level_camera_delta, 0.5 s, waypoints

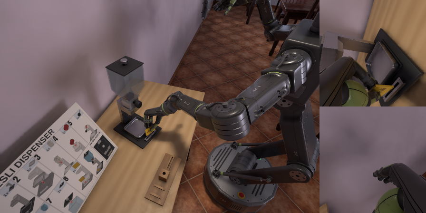R 362 327 1192, -74 63 -21, -32 -6 95, 96, tips 15 -12 123, 21 106 124, 4 106 125, -13 107 122, -28 104 102. L -55 686 572, -29 88 -38, 79 0 -61, 0, tips 14 -38 125, 23 -50 126, 7 -54 125, -10 -43 56, -22 -42 51. Base. Camera 762, -1 69 73, 100 1 0

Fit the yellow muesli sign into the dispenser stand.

R500500500500500500500 L500502498499494507500t505484494i499504498m499505498r500500500l501501501 B500500500
